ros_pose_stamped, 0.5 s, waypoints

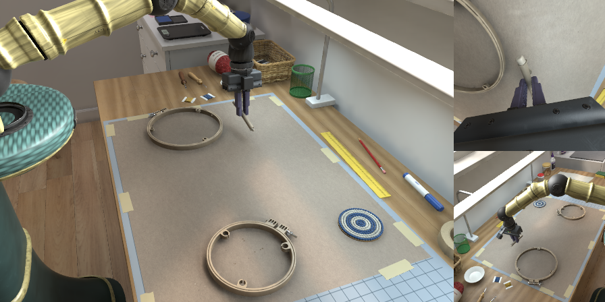R 665 165 817, -4 -20 -98, 100 8 -5, 11. Camera 270 -787 1394, 28 77 -58, 94 -34 0
pose: {position: {x: 0.6653, y: 0.1654, z: 0.8166}, orientation: {x: 0.673, y: 0.733, z: -0.085, w: 0.053}}
gripper: {position: 0.0112}

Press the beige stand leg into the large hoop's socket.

pose: {position: {x: 0.6158, y: 0.1558, z: 0.8603}, orientation: {x: 0.644, y: 0.736, z: 0.059, w: -0.202}}
gripper: {position: 0.0003}
